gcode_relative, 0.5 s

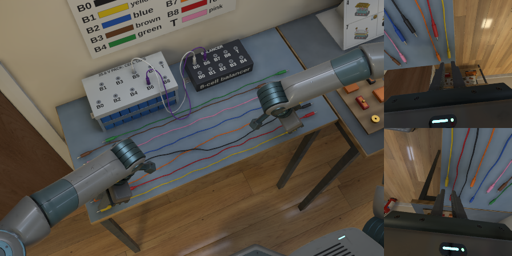R 497 -273 63, 2 -47 -88, 100 -1 3, 19. L 496 366 65, 2 47 -88, -100 -1 -3, 19. Base. Camera 120 213 1101, 42 -16 -89, -40 -92 -3

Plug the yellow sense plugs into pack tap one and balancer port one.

T1 G91 G1 X-1.5 Y-0.6 Z-1.1 A-0.6 B0.0 C0.5 S19.2
T2 G91 G1 X-2.9 Y0.7 Z-2.0 A0.5 B0.4 C-0.3 S19.2
